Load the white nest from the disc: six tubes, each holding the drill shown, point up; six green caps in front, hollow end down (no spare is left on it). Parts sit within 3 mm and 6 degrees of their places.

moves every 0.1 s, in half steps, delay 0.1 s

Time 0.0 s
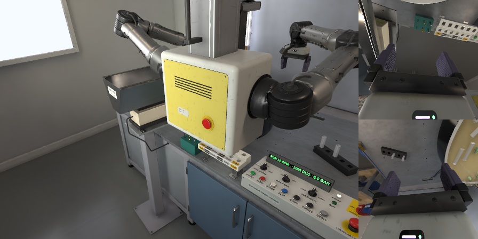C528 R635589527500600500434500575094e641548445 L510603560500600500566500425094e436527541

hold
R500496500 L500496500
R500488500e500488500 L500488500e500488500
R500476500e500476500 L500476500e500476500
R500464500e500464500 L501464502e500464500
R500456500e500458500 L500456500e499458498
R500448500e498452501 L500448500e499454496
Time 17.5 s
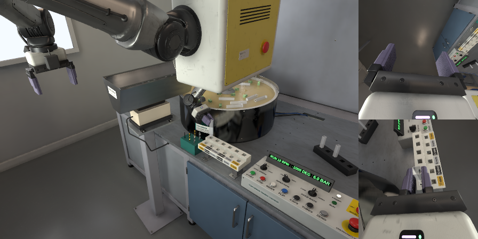C528 R536661530557547433424500435017e561576562 L403558418500600500572500569094e425482345

hold
hold
hold
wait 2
R502504499
R502508499
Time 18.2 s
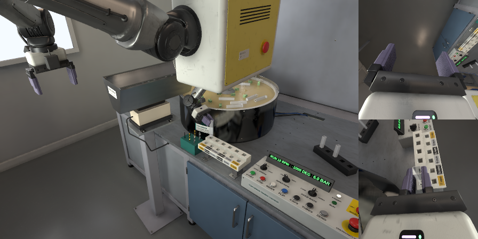C528 R536661530558547433424500435017e560576561 L403558418500600500572500569094e425482345

R501512498
R500516500
R500522500
R500528500
R501532498
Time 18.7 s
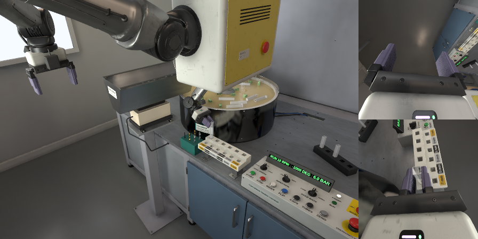C528 R536665530558547433424500435017e558579559 L402558418500600500572500569094e425482345

R500532500
R500526500
R500518500
R500510500
hold
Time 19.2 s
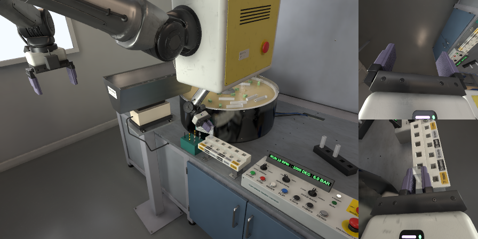C528 R536672530558547433424500435017e556583555 L403558418500600500572500569094e425482345

hold
hold
R500500500500502500510
hold
R500500500500500500500
hold
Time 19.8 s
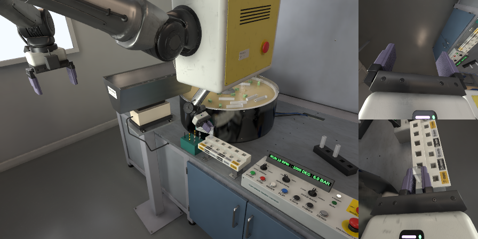C528 R536672530557547433424500435022e556584555 L403558418500600500572500569094e425482345

hold
hold
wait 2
R489482511
R480460526500504500500
R486426539501514502500e528444548
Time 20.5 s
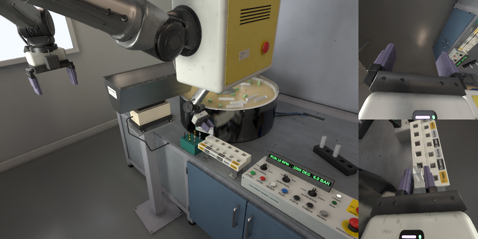C528 R534668532557547432423500436027e556581557 L402558418500600500572500569094e425482345

R503402543502526501500
R524392549505546503500
R536398554505562503500
R549410563507574502500
R553420571509580502500
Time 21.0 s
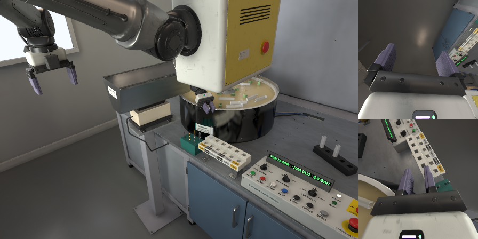C528 R539644545523552418404500473027e584561570 L403558418500600500572500569094e425482345

R561432577508586500500
R565442579510588499500
R568456581510590497500
R569468585509590495500
R569480585509588493500
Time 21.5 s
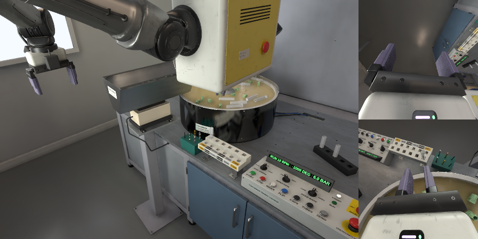C528 R555630566461559430413500549027e618543564 L403558418500600500572500569094e425482345

R570490587509588493500
R569502585507588494500
R569514585506590492500
R564528582506588490500
R559542577503584489500
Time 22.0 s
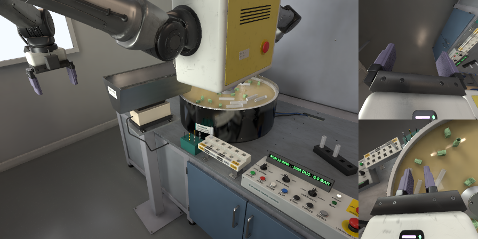C528 R573631588428567480473500596027e631534556 L403558418500600500572500569094e425482345

R544556562501574489500
R529562544500558492500
R511552524501534496500e484530509
R500536508501514498500e482522511
R497518503
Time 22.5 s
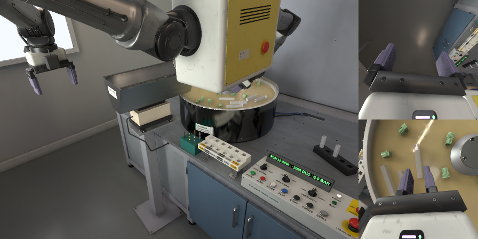C528 R580643599430571512516500599027e629539557 L403558418500600500572500569094e425482345

R498510499500500500500
hold
hold
hold
R485516498
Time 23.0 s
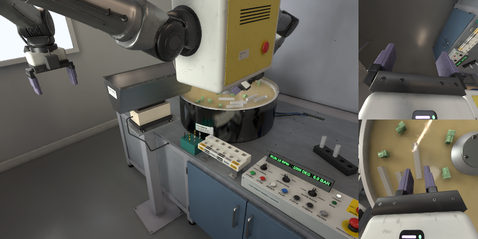C528 R579645598430571512517500599027e628540557 L403558418500600500572500569094e425482345

R470532498500502500500
R463540500
R468538503
R478530504
R484522502
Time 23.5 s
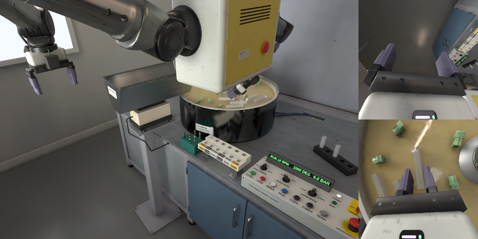C528 R572653599430571512517500598027e623548559 L402558418500600500572500569094e425482345

R490510503
hold
hold
R502500499500500500484
hold
R500500500
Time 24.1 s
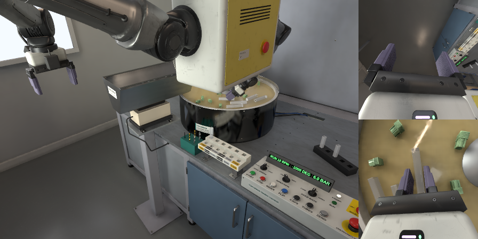C528 R571654599430571512517500598027e622550559 L403558418500600500572500569094e425482345

hold
hold
hold
hold
R500500500500500500493
R500500500500500500504
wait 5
R499474498
R496446493
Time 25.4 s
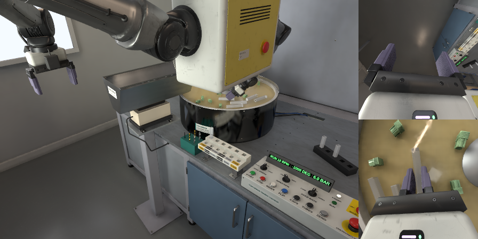C528 R571654599430571512517500598016e623548559 L402558418500600500572500569094e425482345

R488420470500490500500
R476414442499482498500
R470434429497478490500
R472464429498478484500
R475484440497482482500
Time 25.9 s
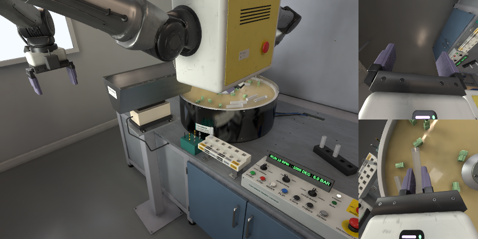C528 R566636587433574504506500600016e631533556 L403558418500600500572500569094e425482345

R483492453499486482500
R486496463499488482500
R486500464500488484500
R488502464500490484500
R490502465502490483500
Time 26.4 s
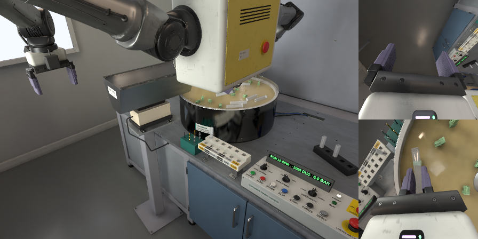C528 R561635575447584496493500600016e632531556 L402558418500600500572500569094e425482345

R488502464501490481500
R484504459502488477500
R483506453503486474500
R479512439505482465500
R475518426509478456500
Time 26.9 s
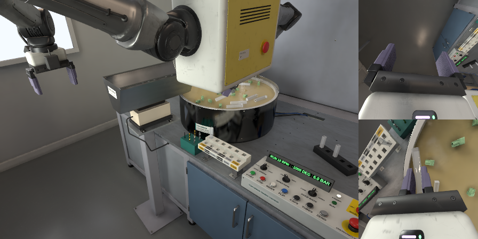C528 R558636565463593493483500599016e628533559 L403558418500600500572500569094e425482345

R468526413513474449500
R465534402519470441500
R463542396524468435500
R462550400528468434500
R466558408531470438500
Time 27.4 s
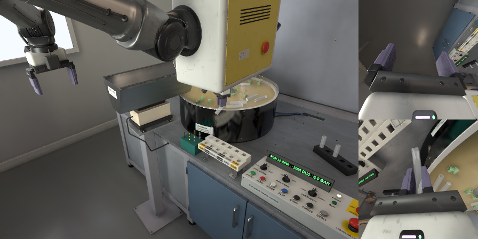C528 R550644541513599506459500591016e597553570 L403558418500600500572500569094e425482345

R468566413534470441500
R472572421534470443500
R476572436532474452500
R482568457525480464500
R492550477515488479500
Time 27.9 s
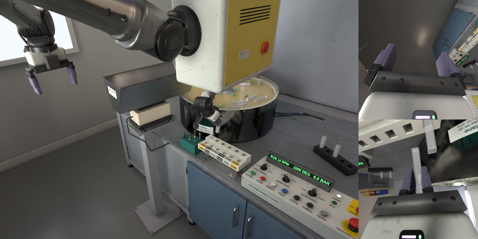C528 R543662521550576541437500578016e557582556 L402557418500600500572501569094e425482345

R497530490506496492500
R501514498
R500508500500500500500
hold
hold
